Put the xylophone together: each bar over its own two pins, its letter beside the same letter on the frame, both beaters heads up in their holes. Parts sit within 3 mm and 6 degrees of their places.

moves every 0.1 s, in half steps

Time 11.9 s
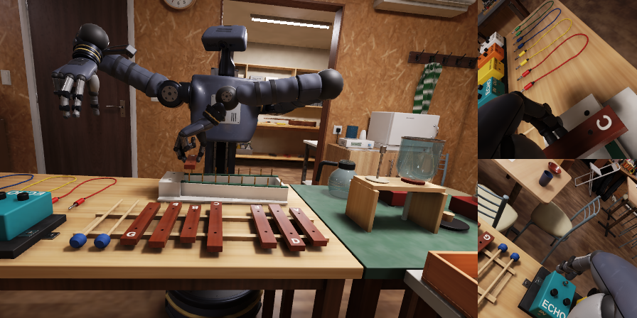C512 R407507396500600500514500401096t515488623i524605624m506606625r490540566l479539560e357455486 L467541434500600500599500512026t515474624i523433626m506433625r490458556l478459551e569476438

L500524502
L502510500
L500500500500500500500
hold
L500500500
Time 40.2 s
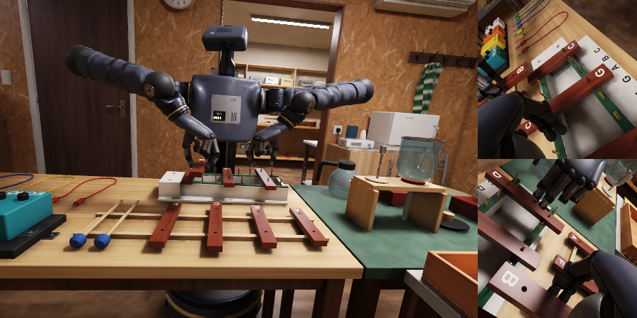C512 R478537409500600499600500509026t515527624i523568625m506568625r490541557l478540552e383472435 L523539432499600502599500512037t515479624i524428625m507427625r490460566l479461559e612474474

R494502622r500501499l500501499e468480531 L444498397
R496504605502498498500e479486523 L439502393
R497510583e488486516 L439500391498502500500
R498524549t500514497m500492498r499501499e500500502 L439502391
R501534520e503510494 L439502391498502498500
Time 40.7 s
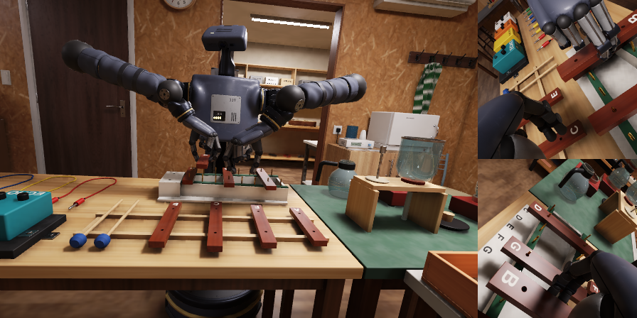C512 R477540434501600499599499510026t515527624i523568625m506568625r490542556l478541551e378468440 L507539403500600502599500510037t515479624i524428625m507427625r490460566l479461559e591476450

R501524506 L441506393
R498508502 L446516400
L460542425496500501500e424538462
L473566451e444542475
L489572475
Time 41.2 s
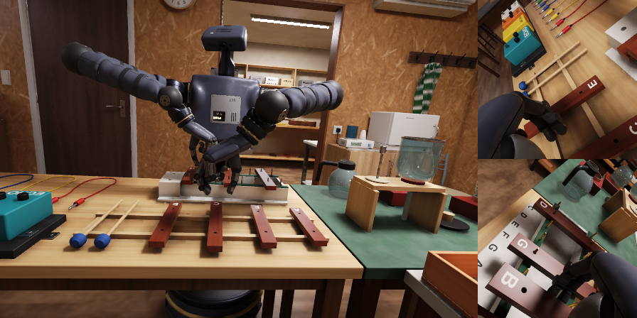C512 R476543435501600500599499511026t515526624i523567625m506567625r489542556l478541551e378470439 L494547380500600501600500509037t515479624i524428625m507427625r490460566l479461559e569485438

L499560490
L502534498
hold
L500498502
hold
